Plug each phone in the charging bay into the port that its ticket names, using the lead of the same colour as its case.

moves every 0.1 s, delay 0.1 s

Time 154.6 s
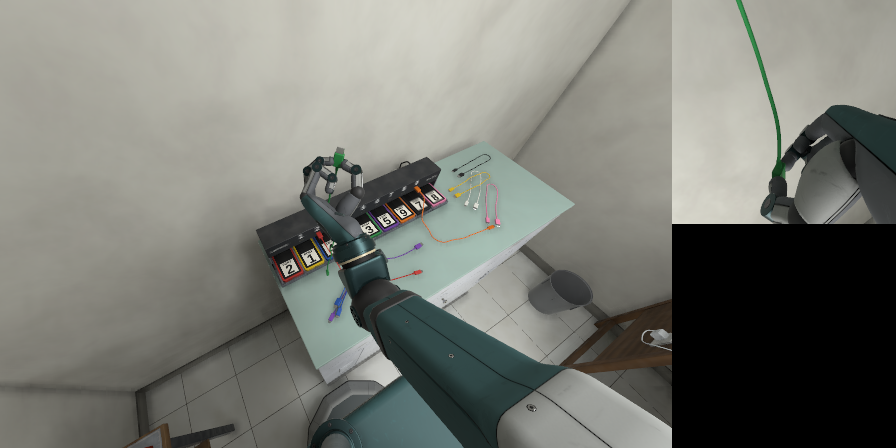C555 R501565331524447581404500528004t518532607i518557609m506546562e543529220 E560555

B517500499
B524500497
B530500496
B536500495
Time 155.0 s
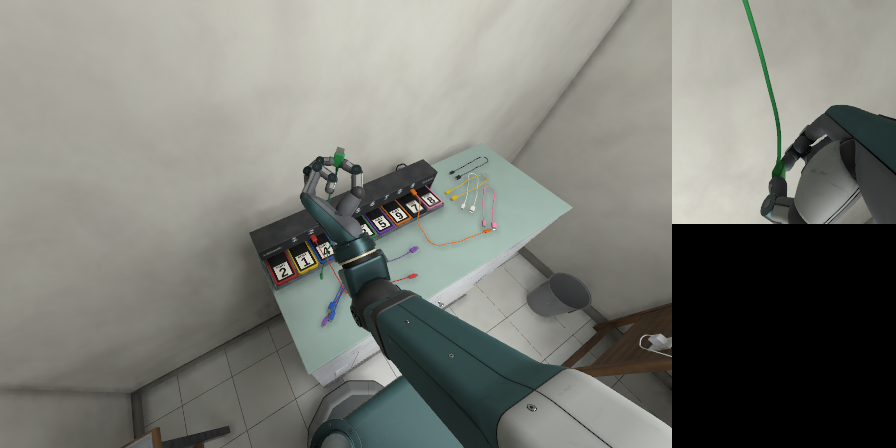C555 R501565331524447581404500528004t518532607i518557609m506546562e543529220 E560555

B541500496
B547499496
B552499496
B556499498
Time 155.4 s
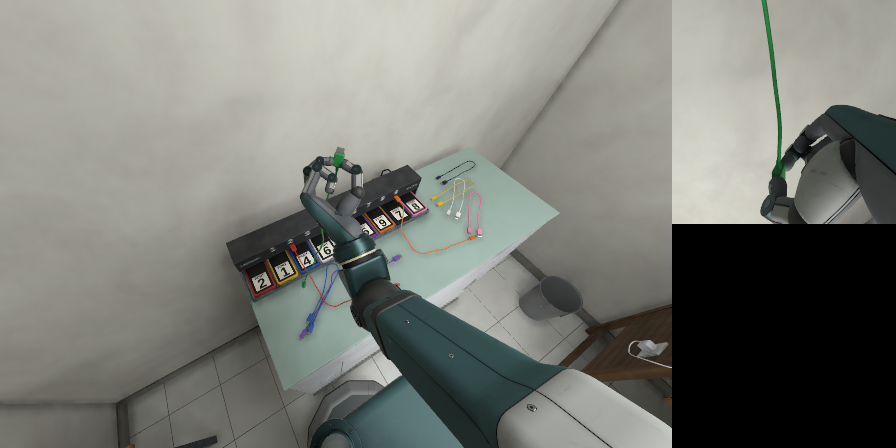C555 R501565331524447581404500528004t518532607i518557609m506546562e543529220 E560555

B560500500
B564500499
B567500498
B570499497
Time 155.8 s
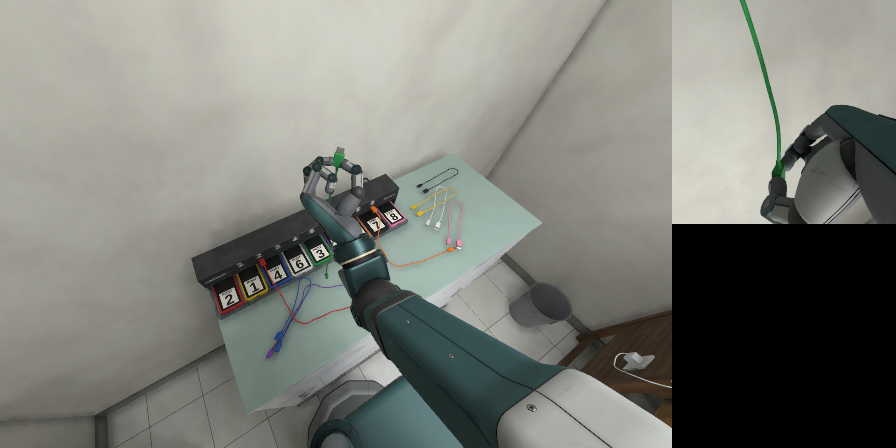C555 R501565331524447581404500528005t518532608i518557609m506546562e543529220 E560555

B572499497
B574500499
B575500500
B575500498
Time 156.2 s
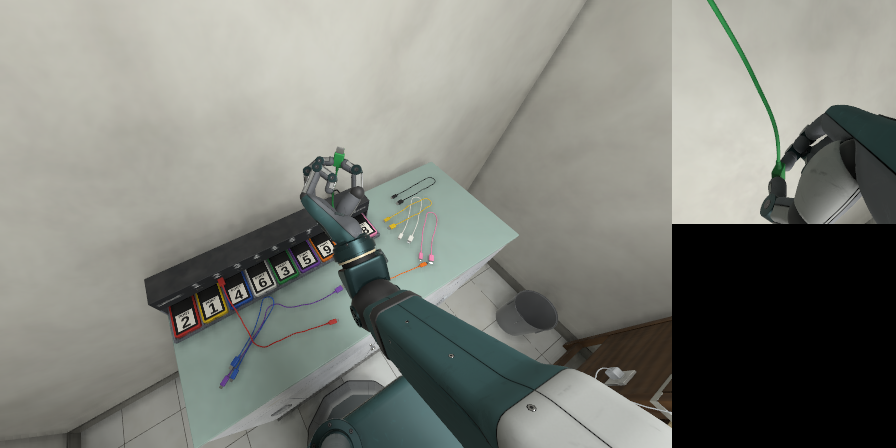C555 R501565330524447581404500528005t518532608i518557609m506546562e543529220 E560555

B575500498
B574500498
B572500498
B571500498
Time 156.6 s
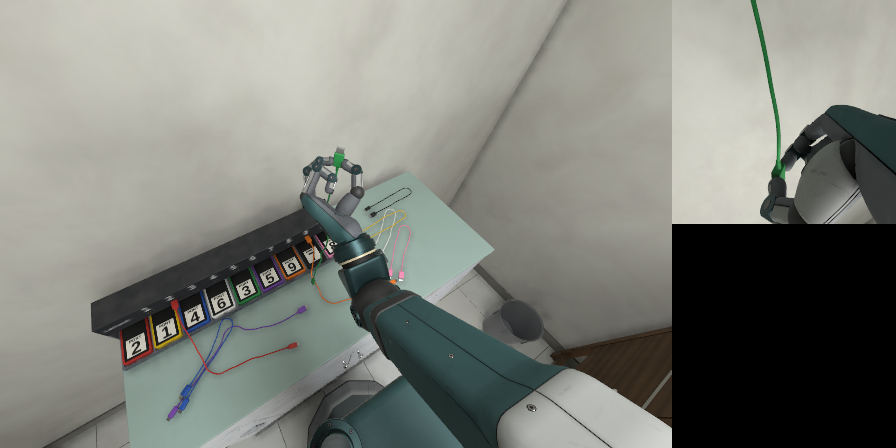C555 R501565330524447581404500528005t518532608i518557609m506546562e543529220 E560555

B568500498
B565499497
B561499498
B558500500
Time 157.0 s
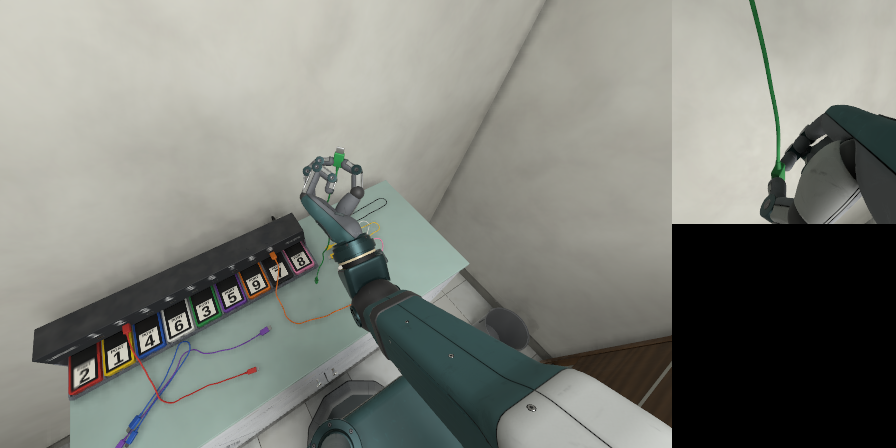C555 R501565330524447581404500528005t518531608i518557609m506546562e543529219 E560555

B553500501
B548500499
B543500498
B537500499
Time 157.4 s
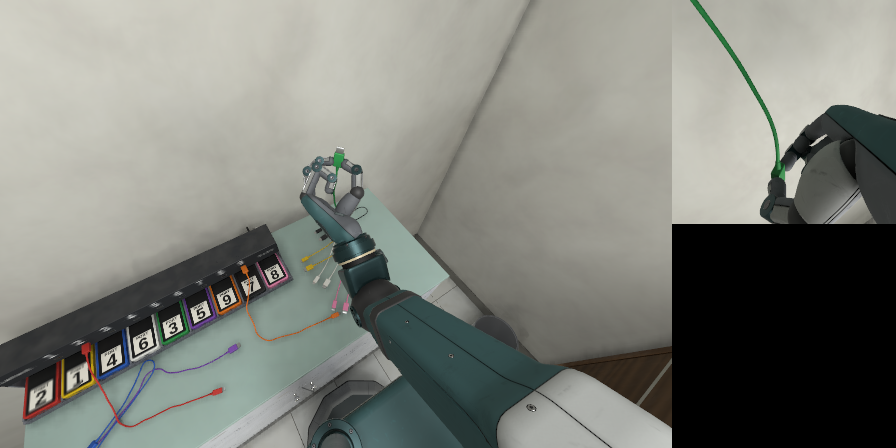C555 R501565330524447581404500528005t518531608i518557609m506546562e543529219 E560555

B531500499
B525500499
B519500499
Rt501512494i502488493 B512500500
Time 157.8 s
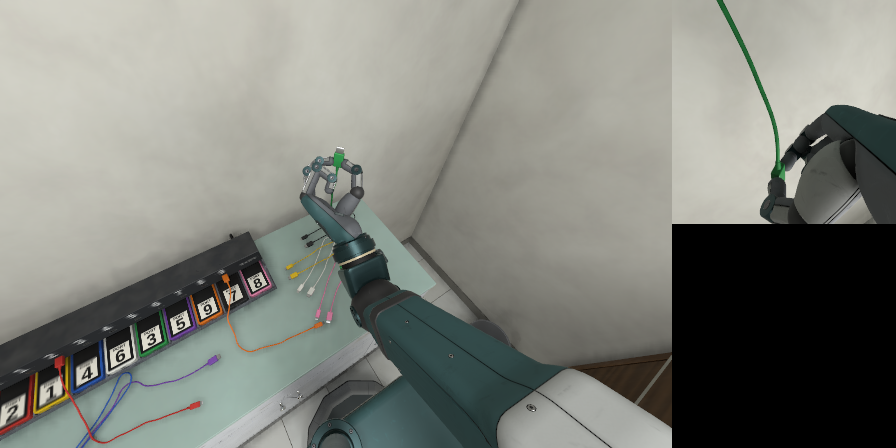C555 R501565330524447581404500528005t518531608i518557609m506546562e543529219 E560555

hold
B502500505
B502500513
B504500524
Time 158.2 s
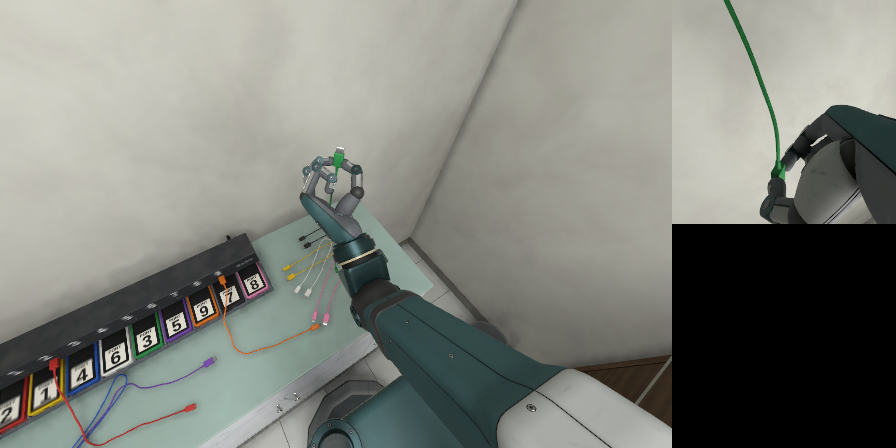C555 R501565330524447581404500528005t518531608i518557609m506546562e543529220 E560555

R501500501 B505500534
B507500544
R499500499 B509500552
B510500560
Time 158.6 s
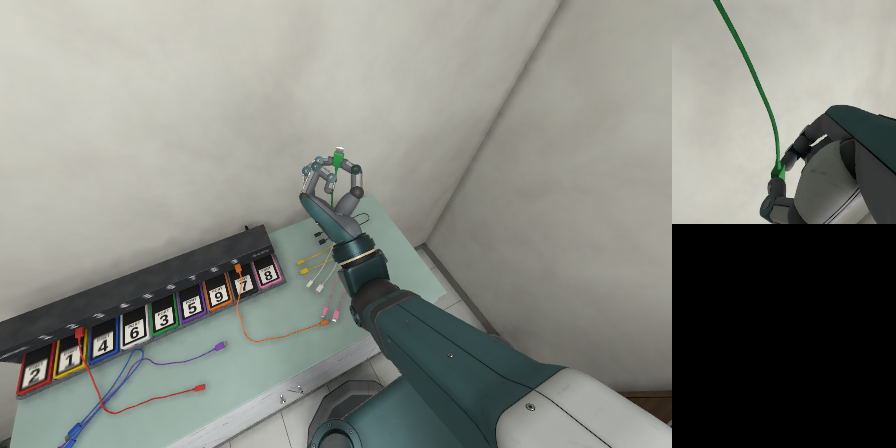C555 R501565330524447581404500528005t518531608i518557609m506546562e543529220 E560555

R501500500 B511500568
B512501573
B513501577
R499500500 B514501580
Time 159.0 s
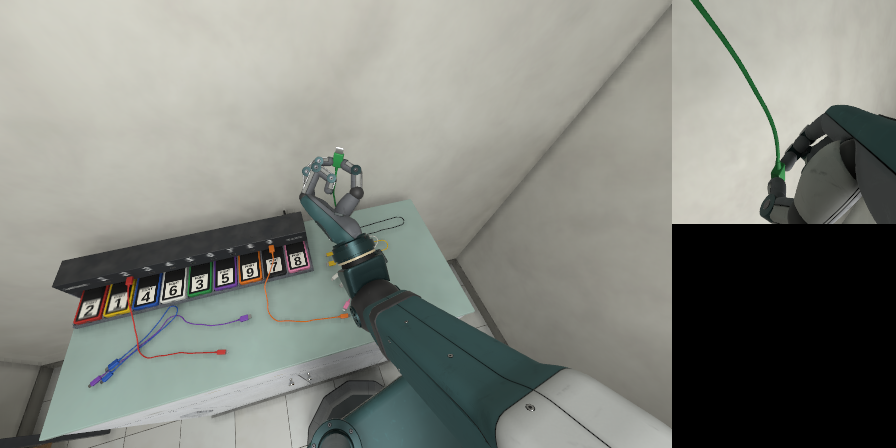C555 R501566330524447581404500528005t518531608i518557609m506546562e543529220 E560555

B514501582
B514501582
B514501580
B513501578
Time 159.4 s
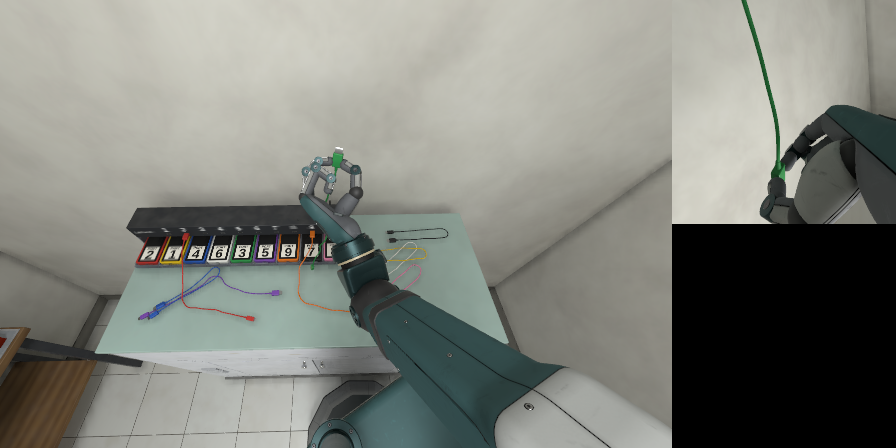C555 R500566330524447581404500528005t518531608i518557609m506546562e543529220 E560555

B512501574
B512501568
B511500561
B509500553
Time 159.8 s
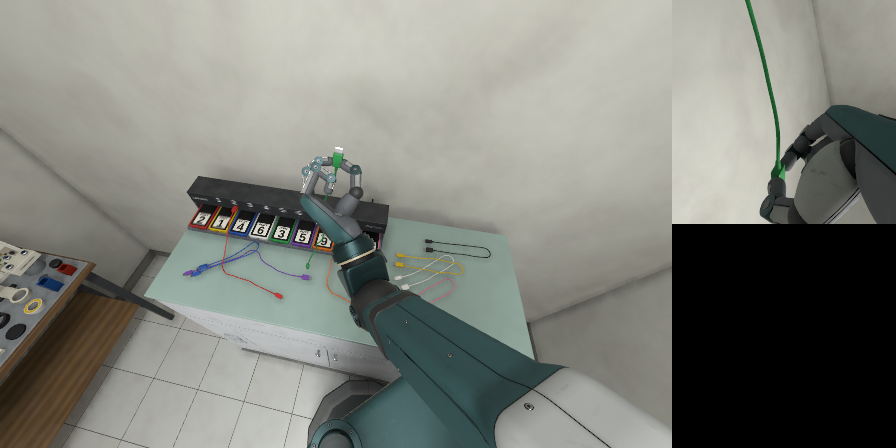C555 R500566330524447581404500528005t518531608i518557609m506546562e543529220 E560555

B507500545
R500499499 B506500535
B504500525
R502500500 B503500514
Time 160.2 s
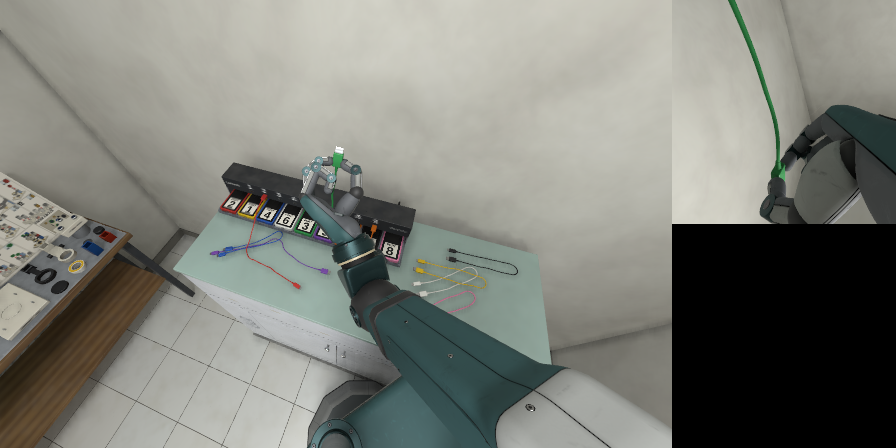C555 R501565330524447581404500528005t518531608i518557609m506546562e543529220 E560555

hold
hold
hold
B500500500
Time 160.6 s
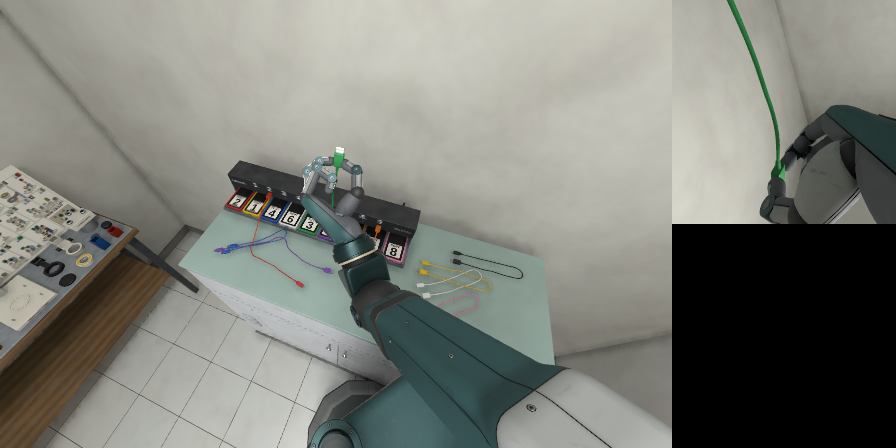C555 R501565330524447581404500528005t518531608i518557609m506546562e543529220 E560555

hold
R500501500
R500502499
R499503499
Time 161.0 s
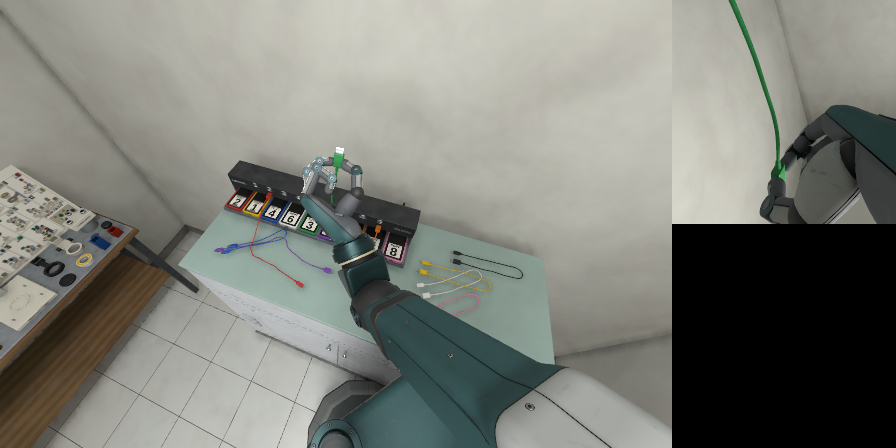C555 R501566330524447581404500528005t518531608i518557609m506546562e543529220 E560555

R499503499
hold
R500502499
R499503499
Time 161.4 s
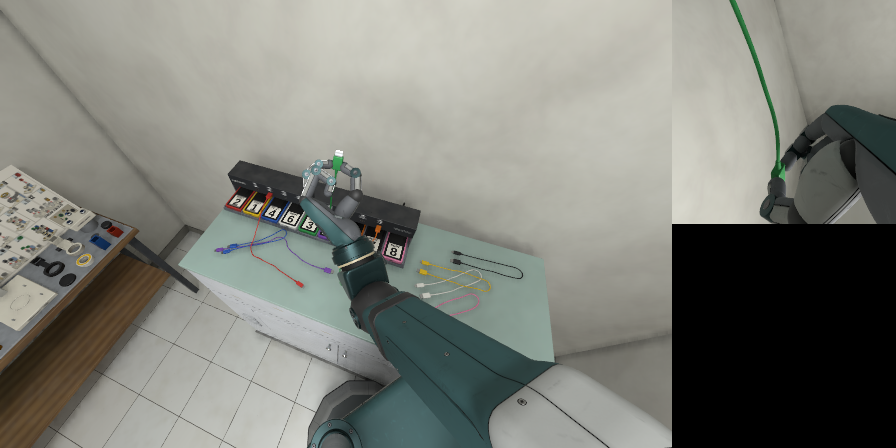C555 R500567330524447581404500528005t518531608i518557609m506546562e542529221 E560555

R499504499
R499503499
R499503499500500500500
R499504499
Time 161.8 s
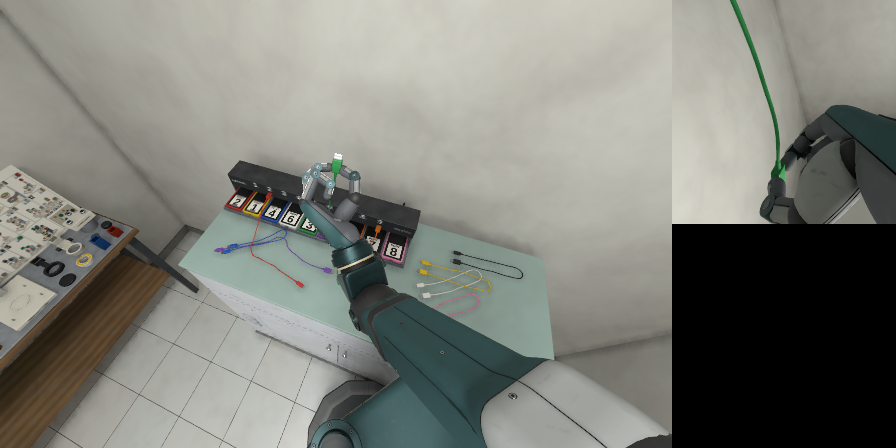C555 R500568330523447581404500527005t518531608i518557609m506546562e542529222 E560555

R499504499
R498505499500499500500
R498506498
R498507498
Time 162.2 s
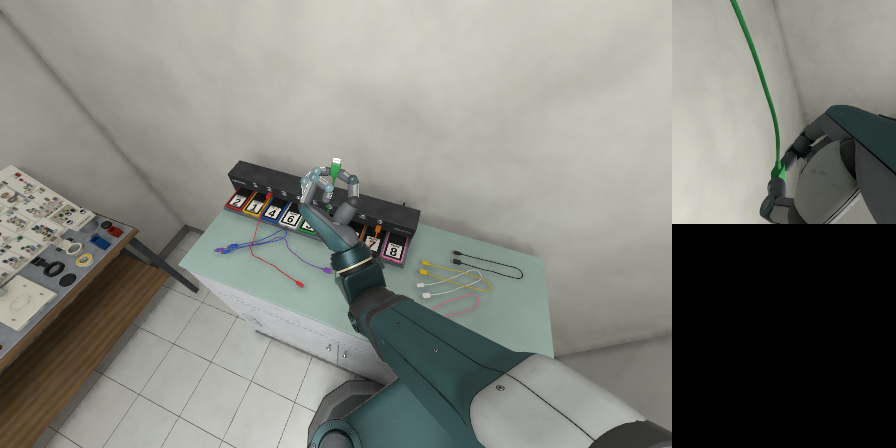C555 R499571329523447582404500527005t518531608i518557609m506546562e541530223 E560555

R498507498
R498509498500499500500
R496512498
R489512503498498500500
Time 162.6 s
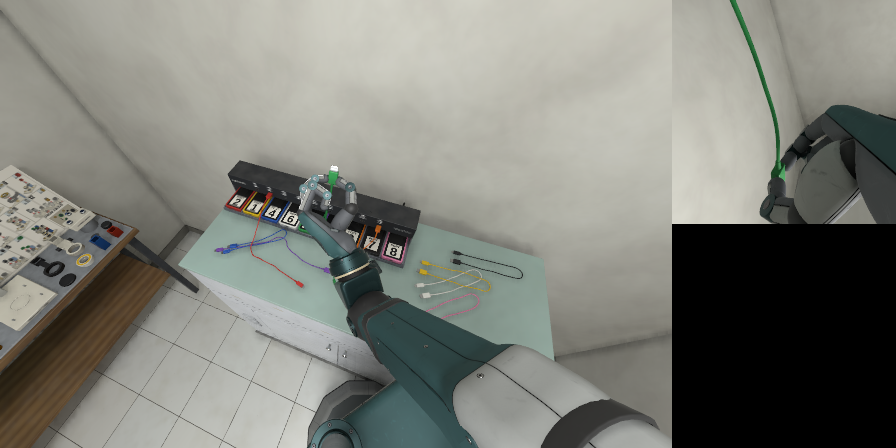C555 R498575328522447582403500526005t518531608i518557609m506546562e539530226 E560555

R480513510497496500500
R470515517496495501500
R462519521495494501500
R458520523494493501500t502513493
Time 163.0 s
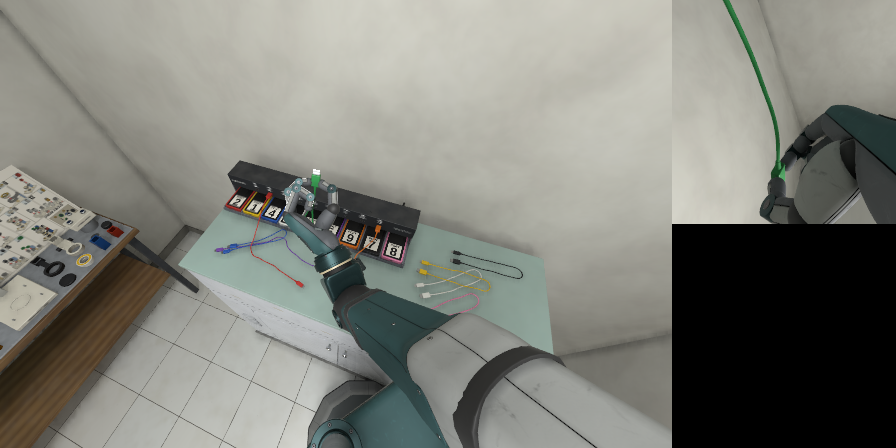C555 R487582335517452586402500519005t518531608i518557609m506546562e533533235 E560555

R457520522494493501500t502515491i503486491
R460523521492494500500t502517490i503484490
R462527521490494500500t502519488i504482488
R468533520487495501500t502521487i504481487
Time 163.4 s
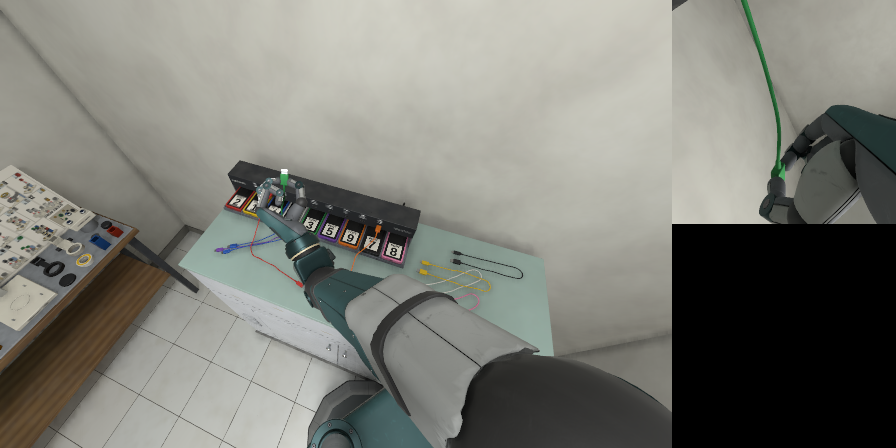C555 R470592346510461592401500511005t519532608i519557609m506546562e524540246 E560555

R474538519484495501500t502523485i504479485
R478541519482496501500
R480543518481497501500
R481544518480498501500
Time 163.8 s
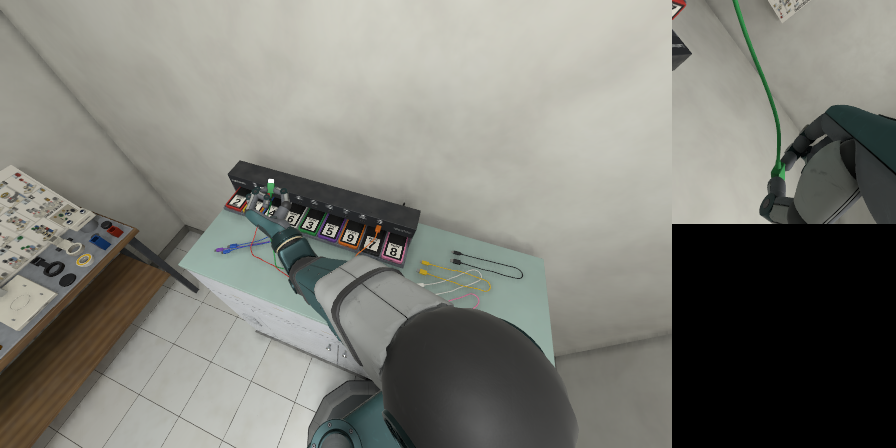C555 R460610355505485599400500506005t519532608i519558609m506546562e518546253 E560555

R481543519480499501500
R481543519480499501500
R481543519480500501500
R481543519480501501500
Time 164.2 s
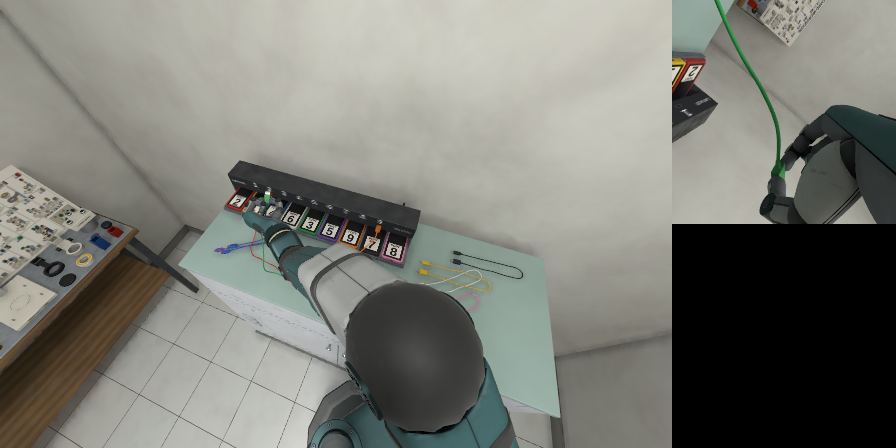C555 R452630363505513599400500505005t519532608i519558609m506546562e513554261 E560555

R481543519481501500500
R483543521481503501500
R487542524481504501500
R494540528482506502500
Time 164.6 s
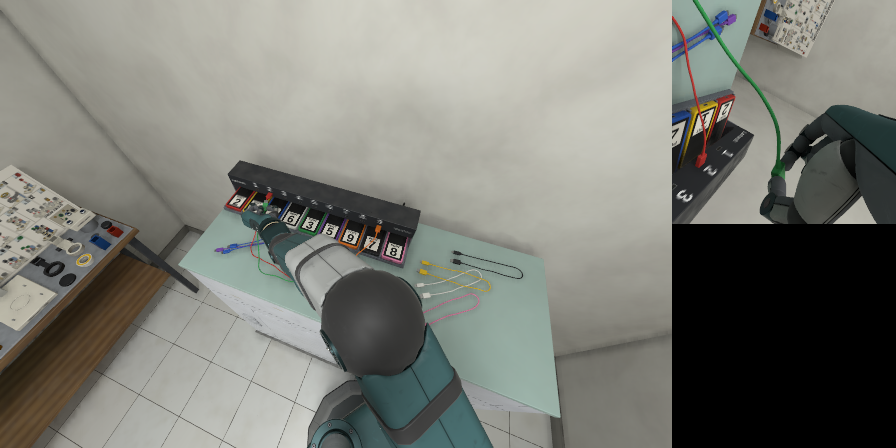C555 R446649373509539592400501509005t519532608i519558609m506546562e508566269 E560555

R499538532483507502500
R502537534484508502500
R503535533485508503500
R504529529489507502500
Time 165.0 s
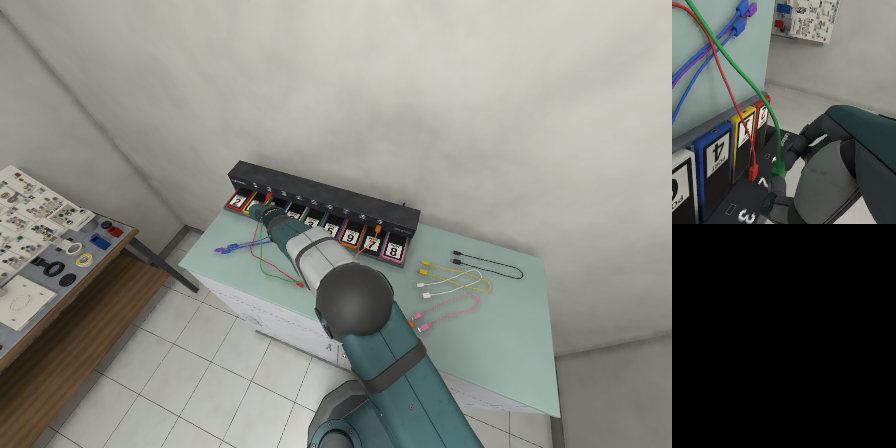C555 R447666386517560578402501520004t519532608i519558609m506546562e506584278 E560555

R505522525493505501500
R506516521497504501500
R506512517499503501500
R505509513t502521487i504480486
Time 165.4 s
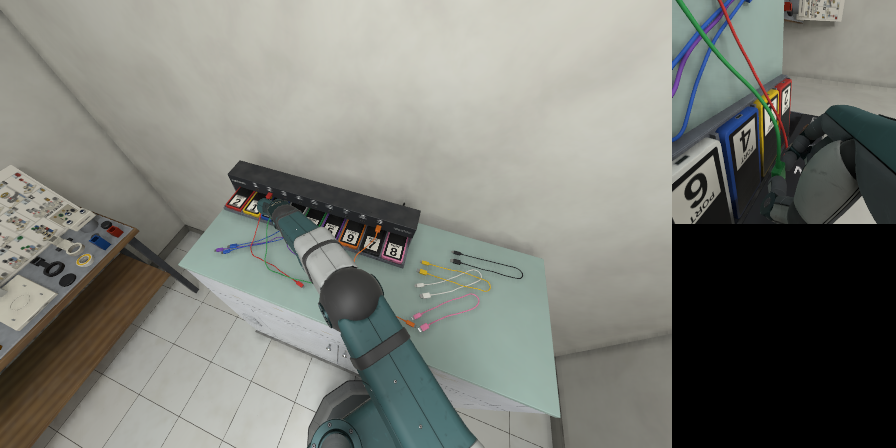C555 R449674396521566573404501526004t519533607i519557609m506546562e506598283 E560555

R504506510500501500500t501517490i503483490
R502503506t501512493i502487493m500500499
Rt501510494i502489494
Ri500488493m500499500
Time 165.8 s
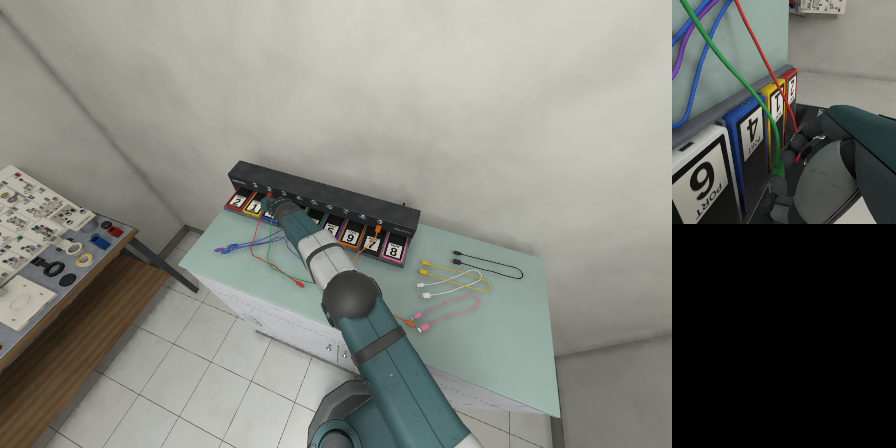C555 R450676398521566572404501527004t518533607i522557609m506546561e507603284 E560555

hold
hold
R501499502498500499500
R501499505495501498500
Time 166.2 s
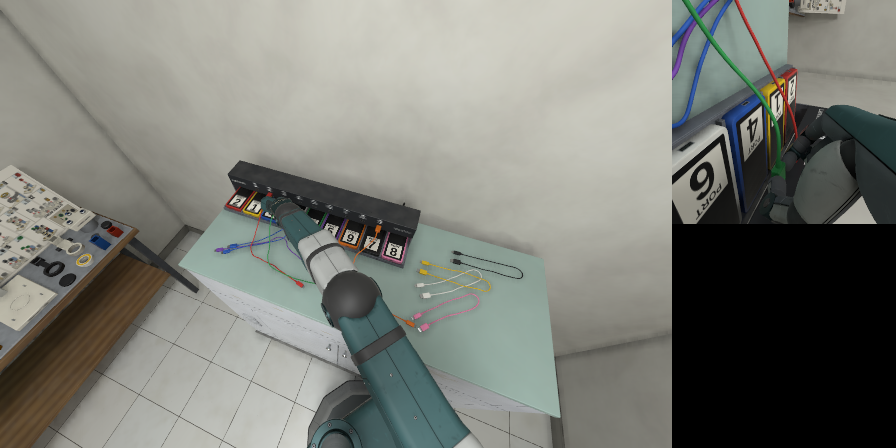C555 R451676399522566572404502527004t519532607i518558609m506545562e507603284 E560555

R502499506
R502499505
R502499504
R502499504500501500500
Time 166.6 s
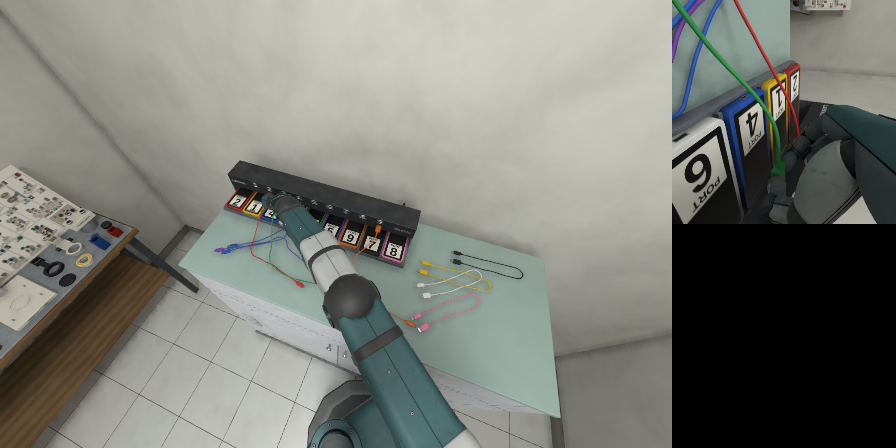C555 R451676401523568569404504528004t519532608i518558609m506545562e507608285 E560555

R502500503
R502500504
Rt501513493i503486492m500500501
Rt501515491i503484490
